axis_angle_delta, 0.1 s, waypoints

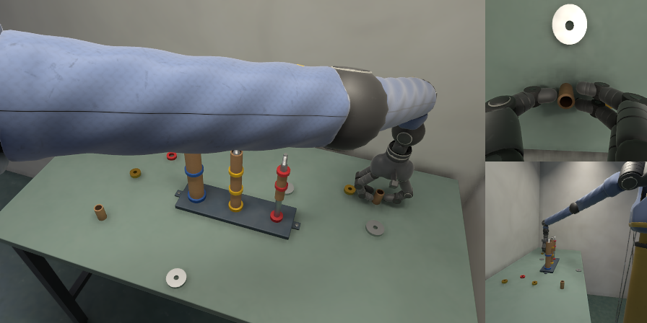R -114 -1137 22, 0 0 -100, 87 49 0, 29, tips 0 -26 158, 15 25 160, -15 25 160. Base. Camera -330 -358 859, 51 -49 -71, -68 -74 2

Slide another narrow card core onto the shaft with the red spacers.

position: 0.0 -0.1 0.0; rotation: -0.99 -0.06 -0.14 0.3; gripper: 2.5; thumb: 0.0 0.4 0.0; index: 0.0 -0.4 0.0; middle: 0.0 -0.4 0.0
base: 0.0 0.0 0.1
